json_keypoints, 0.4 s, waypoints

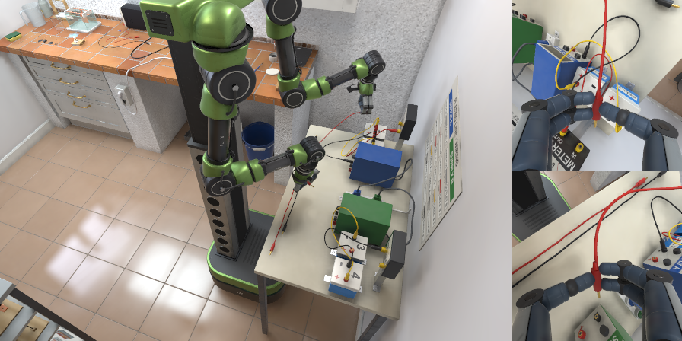R 278 -4 108, 10 42 -90, 45 79 42, 5, tips 0 -11 127, 12 11 130, -12 11 130. L 429 378 204, 16 -43 -89, -33 83 -46, 5, tips 0 11 126, 12 -11 130, -12 -11 130. Base. Camera 418 -863 1180, -26 60 -76, 94 35 -4
{"right": {"points": [265.6, -55.0, 215.7, 272.6, -13.9, 102.5, 283.8, 5.7, 113.0], "thumb": [0.0, -10.9, 126.6], "index": [11.5, 11.2, 130.2], "middle": [-11.5, 11.3, 130.0]}, "left": {"points": [409.5, 428.8, 310.4, 424.9, 387.9, 198.0, 433.1, 367.3, 209.3], "thumb": [0.0, 11.3, 126.1], "index": [11.5, -10.7, 130.0], "middle": [-11.5, -10.7, 130.0]}, "base": [0.0, 0.0, 0.000]}

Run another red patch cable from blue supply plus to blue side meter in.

{"right": {"points": [342.1, 97.1, 162.6, 340.2, 127.6, 46.1, 342.8, 146.3, 52.6], "thumb": [0.0, 2.8, 117.6], "index": [11.5, -1.7, 122.9], "middle": [-11.5, -1.0, 123.3]}, "left": {"points": [498.7, 457.7, 282.2, 503.5, 398.3, 177.5, 505.0, 381.9, 188.8], "thumb": [0.0, -1.1, 118.1], "index": [11.5, 1.4, 123.2], "middle": [-11.5, 1.5, 123.2]}}
